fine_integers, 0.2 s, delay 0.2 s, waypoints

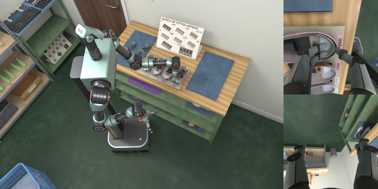R 362 -254 200, 37 0 -93, 26 96 10, 126, tips 0 -75 146, 12 74 147, -12 74 147. L 552 187 66, -1 -7 -100, -55 -83 6, 18, tips 0 18 145, 12 -17 147, -12 -17 147. Base. Camera 496 -884 1726, -13 49 -86, 99 2 -14
36187,-25420,20028,3879,27408,702,12610,0,-7490,14558,1151,7365,14673,-1151,7365,14673,55174,18745,6588,29408,-8869,193,1845,0,1834,14536,1152,-1726,14689,-1151,-1717,14708,0,0,0

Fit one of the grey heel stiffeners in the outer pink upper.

36197,-25395,20030,3876,27406,691,12610,0,-7487,14559,1152,7360,14675,-1151,7360,14675,54897,18198,6689,29409,-8870,194,2939,0,2364,14534,1152,-2312,14690,-1152,-2269,14709,5,5,1
